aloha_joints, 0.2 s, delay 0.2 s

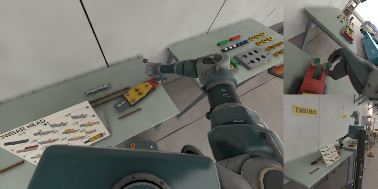R joints 76 15 -119 70 -129 77 -49, 611 -109 66, 3 -3 -100, 55 -84 4, 28, tips 15 25 124, 24 68 125, 6 68 125, -10 40 65, -21 39 57. Torso joints 881. Base. Head 4 62. Camera 119 2 732, 46 3 -89, 7 -100 0
[1.330, 0.265, -2.077, 1.220, -2.244, 1.346, -0.850, 0.29, 0.015, 0.025, 0.124, 0.024, 0.068, 0.125, 0.006, 0.068, 0.125, -0.010, 0.040, 0.065, -0.021, 0.039, 0.057, 0.881, 0.000, 0.000, 0.000, 0.069, 1.091]

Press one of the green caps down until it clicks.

[1.392, 0.303, -2.075, 1.377, -2.248, 1.403, -0.826, 0.29, 0.015, 0.026, 0.124, 0.023, 0.068, 0.125, 0.007, 0.069, 0.125, -0.010, 0.040, 0.066, -0.020, 0.039, 0.059, 0.881, 0.000, 0.000, 0.000, 0.068, 1.091]
